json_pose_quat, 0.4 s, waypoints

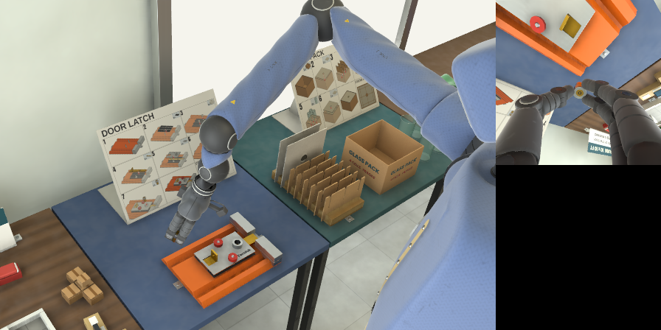R 735 -10 136, 32 11 -94, -24 97 3, 12, tips 0 -19 176, 15 15 178, -15 17 178. Base. Camera 73 861 1283, 37 -68 -64, -85 -52 7
{"arm": {"position": [0.735, -0.010, 0.136], "rotation": [0.166, -0.117, 0.979, 0.034], "gripper": 0.012, "thumb": [0.000, -0.019, 0.176], "index": [0.015, 0.015, 0.178], "middle": [-0.015, 0.017, 0.178]}, "base": [0.000, 0.000, 0.000]}

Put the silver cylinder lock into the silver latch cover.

{"arm": {"position": [0.684, -0.071, 0.146], "rotation": [0.121, -0.334, 0.935, -0.008], "gripper": 0.000, "thumb": [0.000, -0.010, 0.173], "index": [0.015, 0.008, 0.175], "middle": [-0.015, 0.010, 0.175]}}
